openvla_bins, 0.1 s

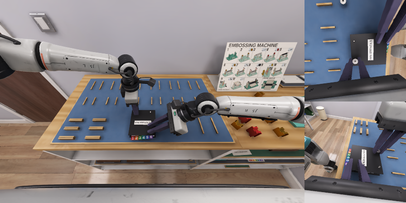R -6 125 475, -71 45 54, -1 -77 64, 20. L -85 48 540, 0 64 77, 9 76 -64, 21. Base. Head 0 50. Camera 1354, 0 -64 -77

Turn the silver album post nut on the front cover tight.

128 128 128 128 128 128 41 128 128 128 129 156 161 21 128 128 128 128 128
